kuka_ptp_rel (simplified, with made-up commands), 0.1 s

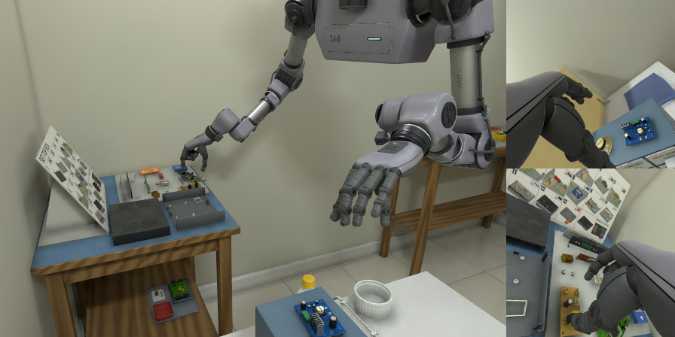R joints -38 38 99 -21 -40 86, 282 -532 106, 9 -9 -99, 74 -66 13, 35, tips 15 9 125, 23 75 126, 5 44 74, -11 40 66, -27 38 59. L joints -15 10 132 0 -60 0, 437 314 293, 35 14 -93, -94 10 -34, 96, tips 15 12 123, 26 -105 124, 5 -106 125, -16 -106 122, -40 -102 103. Torso joints 639. Base. Camera 903 606 566, -59 -73 -34, -78 62 1

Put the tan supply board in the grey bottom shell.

R: PTP_REL {A1 -0.45, A2 1.43, A3 -1.71, A4 3.24, A5 3.80, A6 -3.39}
R: GRIP(25.8)
R: SET_thumb({thumb_x 0.0, thumb_y 2.2, thumb_z 0.1})
R: SET_index({index_x 0.2, index_y -1.5, index_z 0.1})
